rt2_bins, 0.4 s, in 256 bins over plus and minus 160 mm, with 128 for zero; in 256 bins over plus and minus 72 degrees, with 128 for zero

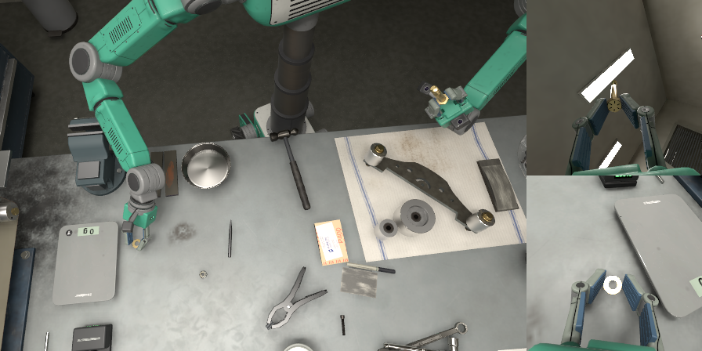R 391 -706 16, 47 -53 -70, -75 -66 0, 27. L 491 44 418, 0 -64 77, 0 -77 -64, 19. Base. Camera 685 -434 1010, -31 14 -94, 41 91 0

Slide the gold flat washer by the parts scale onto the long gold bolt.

0 128 128 139 128 128 128 213 128 128 128 128 128 128 254 128 128 128
